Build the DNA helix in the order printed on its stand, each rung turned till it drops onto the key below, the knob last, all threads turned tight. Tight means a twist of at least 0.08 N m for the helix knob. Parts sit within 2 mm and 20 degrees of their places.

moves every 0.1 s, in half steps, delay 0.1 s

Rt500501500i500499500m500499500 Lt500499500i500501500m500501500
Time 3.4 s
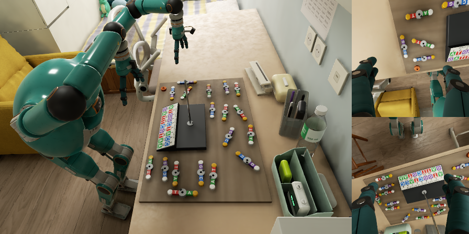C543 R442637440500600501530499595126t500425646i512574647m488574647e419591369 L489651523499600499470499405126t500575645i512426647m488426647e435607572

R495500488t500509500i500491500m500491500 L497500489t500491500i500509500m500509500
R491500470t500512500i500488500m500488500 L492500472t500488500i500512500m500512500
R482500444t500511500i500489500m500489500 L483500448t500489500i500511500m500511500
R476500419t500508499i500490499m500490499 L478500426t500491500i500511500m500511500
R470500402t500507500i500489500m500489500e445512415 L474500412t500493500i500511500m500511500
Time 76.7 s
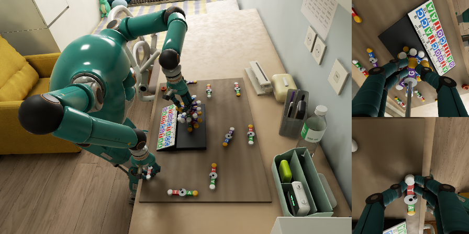C543 R449701381497600507400497505010t500486645i512515646m488513646e413583351 L487664436509600504421504562011t500517646i512489646m488490647e488600509

L497498497t500503500i500497500m500497500
L488484486t500503500i500496500m500496500
L474470481t500507500i500491500m500490500
L453470510500494500500t500505499i500491500m500490500
L434478550500488500500t500502499
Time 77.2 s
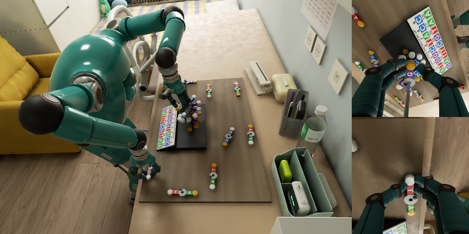C543 R449701381497600507400497505010t500486645i512515646m488513646e413583351 L483660434509600504421504561024t500523646i512482647m488483647e487598506

L425488583500484500500
R500500500 L426498600500482500500e511470571
L441508611502480501500
L463518616501478503500
L509532608501476503500
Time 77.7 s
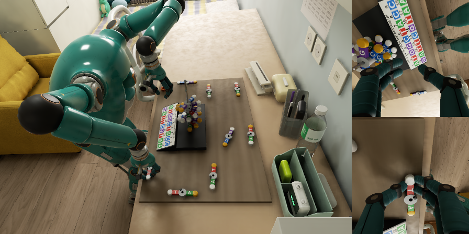C543 R449701381497600507400497505010t500486645i512515646m488513646e413583351 L466659456509599506413505549030t500524645i512477647m488477647e489591522

L556544594501474503500
L587550574501478503500e508534593
L602550556501482503500e505536577
L609550547502482501500e501538561
L611550548502482501500e500538552
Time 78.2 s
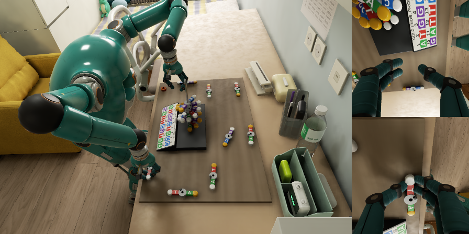C543 R449701381497600507400497505010t500486645i512515646m488513646e413583351 L484671481505600507404503528030t500524645i512477647m488477647e493599548

L611550548500482500500e498534546
L609550547501482498500
L605548546501484498500
L596550541501484498500
L563552526501490498500
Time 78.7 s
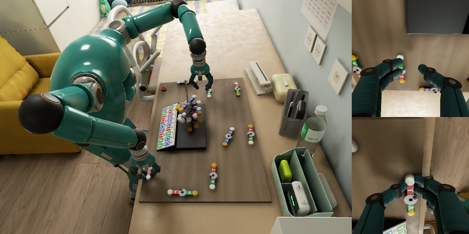C543 R449701381497600507400497505010t500486645i512515646m488513647e413583351 L511684492503600508401502513030t500524645i512477647m488477647e493609559

L528548511500496500500
L508528502
L502508501
hold
hold
L508484502
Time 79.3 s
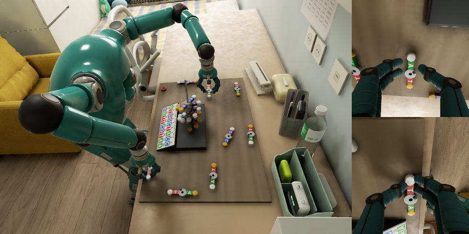C543 R449701381497600507400497505010t500486645i512515646m488513647e413583351 L520693496503600508400502508030t500524645i512477647m488477647e493615559

L517464507
L525442512
L531432516
L527440513
L520458509501498498500
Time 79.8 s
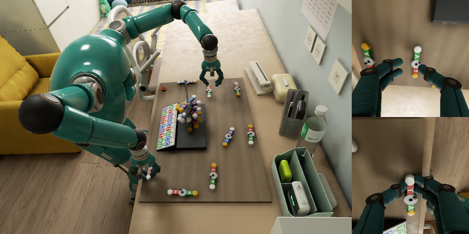C543 R449701381497600507400497505010t500486645i512515646m488513647e413583351 L526682498503600508400502508030t500524645i512477647m488477647e492610561

L511478506e499484497
L504492501500500500500e498490499
hold
R500500500
hold
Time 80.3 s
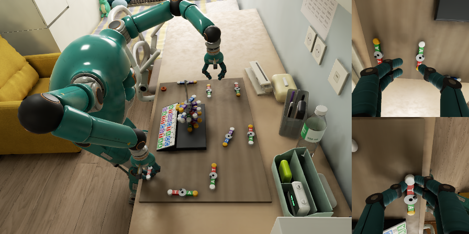C543 R449700381497600507400497505010t500486645i512515646m488513647e413583351 L528676500504600508400503507030t500524645i512477647m488477647e492607561

hold
Ri500488495m500488495 L489516494
L476534488
L467554485
L464564482
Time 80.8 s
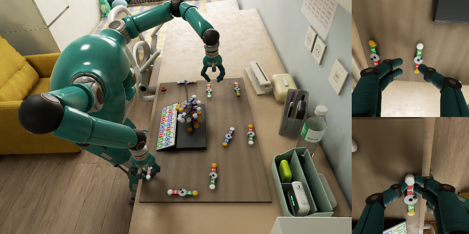C543 R449701381497600507400497505010t500486645i512515646m488513647e413583351 L526680498503600508400503507030t500524645i512477647m488477647e492609560

L473560487
L487546494
L496526499
hold
hold
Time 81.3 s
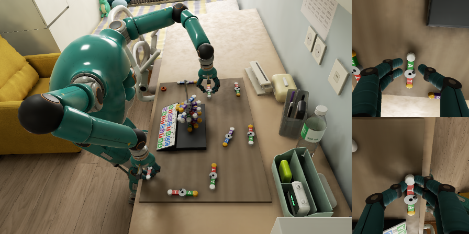C543 R449701381497600507400497505010t500486645i512515646m488513647e413583351 L520693496503600508400503507030t500524645i512477647m488477647e493615559

hold
L509484505
L518464508
L527442513
L531432516e494464506
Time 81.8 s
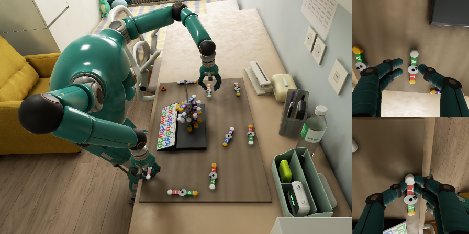C543 R449701381497600507400497505010t500486645i512515646m488513647e413583351 L523688497503600508400503507030t500524645i512477647m488477647e493614560

L527440513e496468501
L520458511e495478503
L511476506
hold
hold
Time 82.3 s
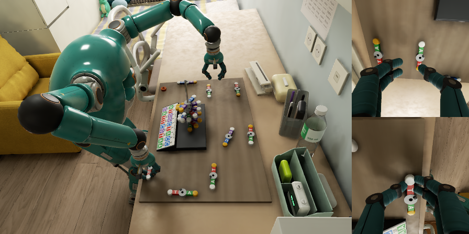C543 R449701381497600507400497505010t500486645i512515646m488513647e413583351 L528676500504600508400503507030t500524645i512477647m488477647e491606561

hold
L489516494
L478534489
L468554483
L462564481
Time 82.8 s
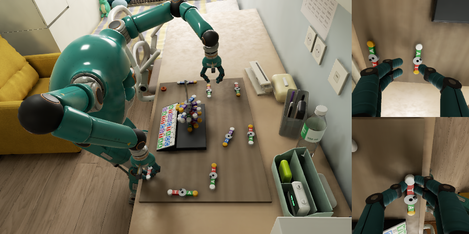C543 R449701381497600507400497505010t500486645i512515646m488513647e413583351 L525681498504600508400503507030t500524645i512477647m488477647e492608561

L473560487
L489546494
L496526499
L500508500
hold
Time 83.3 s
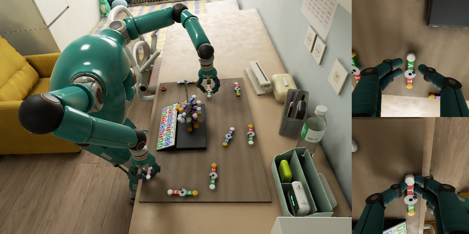C543 R449701381497600507400497505010t500486645i512515646m488513647e413583351 L520693496503600508400503507030t500524645i512477647m488477647e493615559

hold
L509482505
L518464508
L527444513
L531432516
L527440513
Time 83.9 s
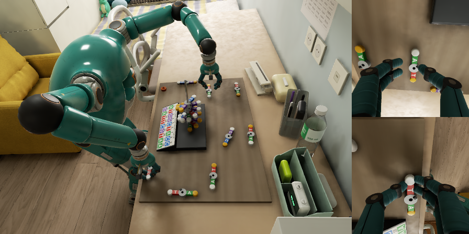C543 R449701381497600507400497505010t500486645i512515646m488513647e413583351 L524686498503600508400503507030t500524645i512477647m488477647e493612560

L520458509
L511478506
L504492501
hold
hold
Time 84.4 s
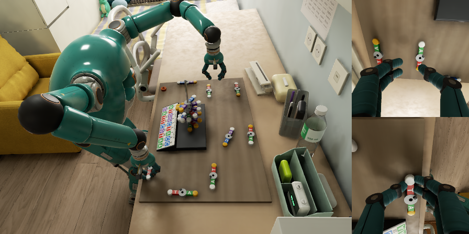C543 R449701381497600507400497505010t500486645i512515646m488513646e413583351 L528676500503600508400503507030t500524645i512477647m488477647e492608561

L489516494e501500498
L476534488e503508497
L466552483e503516497
L464564482
L475560488
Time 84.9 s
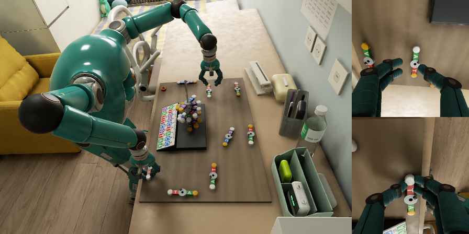C543 R449701381497600507400497505010t500486645i512515646m488513646e413583351 L524683498503600508400503507030t500524645i512477647m488477647e492610560

L487552496
L496524499
L500508500
hold
hold
L509482505
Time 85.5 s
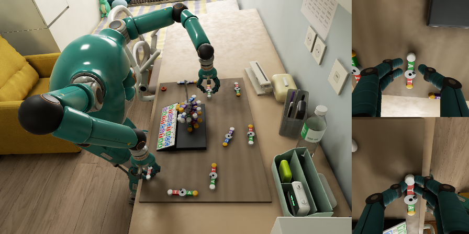C543 R449701381497600507400497505010t500486645i512515646m488513646e413583351 L520693496504600508400503507030t500524645i512477647m488477647e493615559

L518462508
L525444512
L531432514
L529440514
L520456511
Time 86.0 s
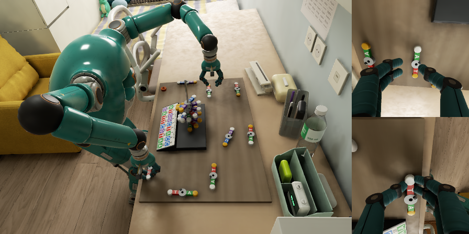C543 R449701381497600507400497505010t500486645i512515646m488513646e413583351 L526682498503600508400503507030t500524645i512477647m488477647e492610560

L511478506
hold
L500500500
hold
L498502499
L489516494
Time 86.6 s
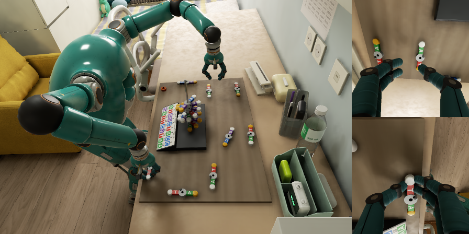C543 R449701381497600507400497505010t500486645i512515646m488513646e413583351 L528676500503600508400503507030t500524645i512477647m488477647e492607561

L478534489
L468552483
L462564481
Ri500487494m500489496 L473562487e504520493
L489548494e504516495
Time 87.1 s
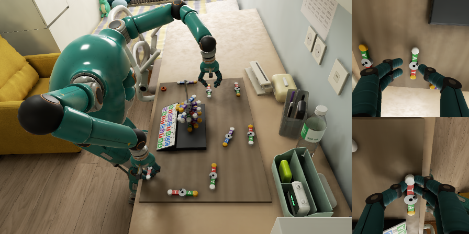C543 R449701381497600507400497505010t500486645i512515646m488513646e413583351 L522687497503600508400503507030t500524645i512477647m488477647e493612560

L496526499
hold
hold
hold
L509484505
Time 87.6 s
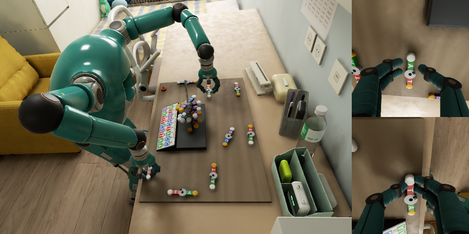C543 R449701381497600507400497505010t500486645i512514646m488513647e413583351 L520693496504600508400503507030t500524645i512477647m488477647e493614559

L518464510
L527444513
L531434514
L527440513
L520456511
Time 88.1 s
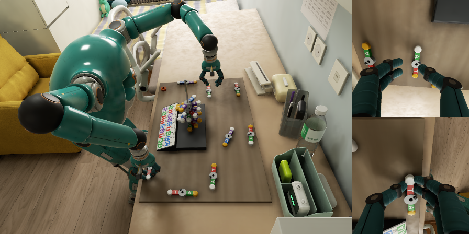C543 R449701381497600507400497505010t500486645i512514646m488513647e413583351 L526682498504600508400503507030t500524645i512477647m488477647e492609560

L511476506
hold
hold
L489516494
L476534488
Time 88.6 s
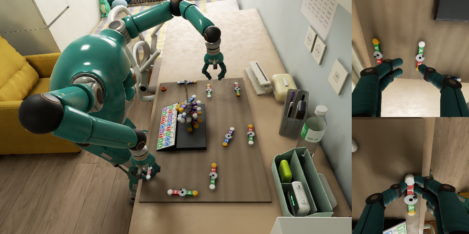C543 R449701381497600507400497505010t500486645i512514646m488513647e413583351 L528676500503600508400503507030t500524645i512477647m488477647e492607561

L466554483
L464564482
L475560488
L489548494e504518493
L496528499
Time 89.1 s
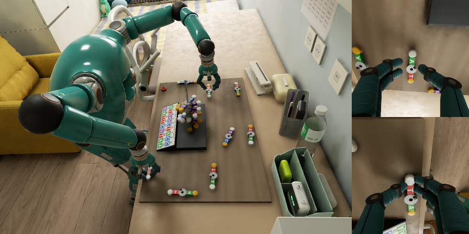C543 R449701381497600507400497505010t500486645i512514646m488513647e413583351 L521688496503600508400503507030t500524645i512477647m488477647e493613560

hold
L500500500
hold
L502496501
L509482505
L517464507
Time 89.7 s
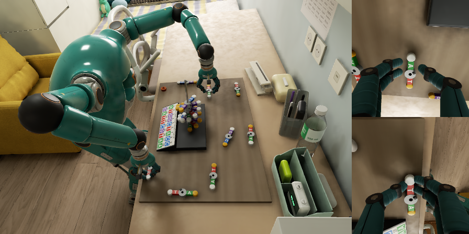C543 R449701381497600507400497505010t500486645i512514646m488513647e413583351 L520693496503600508400503507030t500524645i512477647m488477647e493614559

L525446512
L531434514
L527440513
L520458511
L511478506
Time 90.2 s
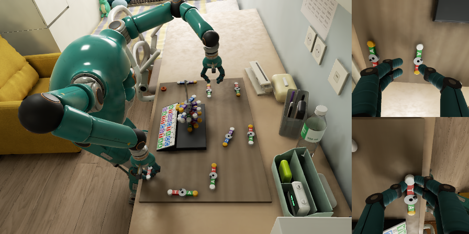C543 R449701381497600507400497505010t500486645i512514646m488513647e413583351 L526680499504600508400503507030t500524645i512477647m488477647e492608561

L504494501
hold
hold
R506478500500502500500 L489516494
R520458502500508500500 L476534488
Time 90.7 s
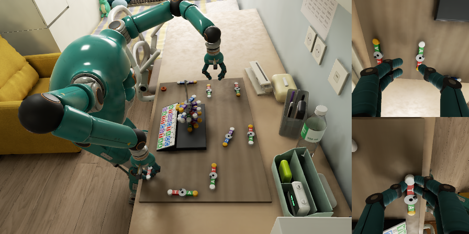C543 R449700381497600507400497505010t500486645i512514646m488513647e413583351 L528676499504600508400503507030t500524645i512477647m488477647e492607561

R560464504500526500500 L467554485
R598478508500544500500 L464564482
R605478519500558500500 L475556486e505520491
R594466528500566500500 L489544494
R566446542501574498500e515610461 L496528499
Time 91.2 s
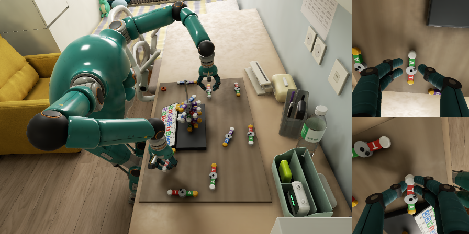C543 R467692384499600508406496535010t500486645i512514645m488513647e414592346 L521689496503600508400503507030t500524645i512477647m488477647e493613559

R532424558501582498500e521566486
R510410568498586499500e530546493 L499500502
R500408571500586500500e547548498
R499410569500584500500
R497412568500584500500
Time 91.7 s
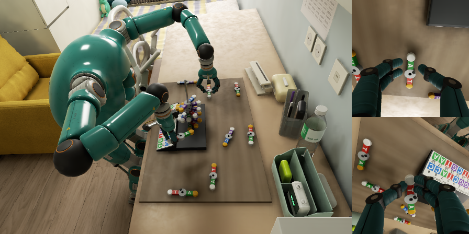C543 R476671400506600507456497590010t500486645i512514645m488513647e422613341 L520693496504600508400503507030t500524645i512477647m488477647e493614559

R497412568500584500500
R498416571502582501500
R504422573503582499500
R508430574501582498500t500515493i500488495m500488496
R512436581500584500500
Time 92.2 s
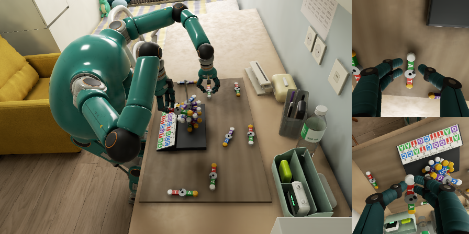C543 R476645421509600501539496592010t500486645i512514645m488513647e451617352 L520693496503600508400503507030t500524645i512477647m488477647e493614559

R517442590500588500500
R521448597500592500500e564418594 Le501500498
R524456602501592498500e533388586
R526464595501582498500e514392580
R526476584503566499500e504412573
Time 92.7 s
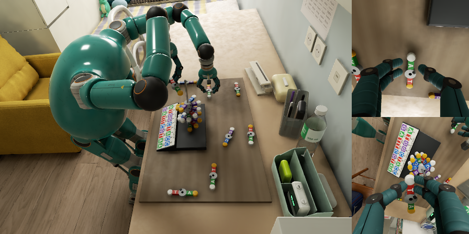C543 R481631447506600492595497533010t500486645i512514645m488513647e472597377 L520693496503600508400503507030t500524645i512477647m488477647e493614559

R526492569503540499500e502440559
R523502552503516499500e506470546
R514506530503504499500
R505502510
hold
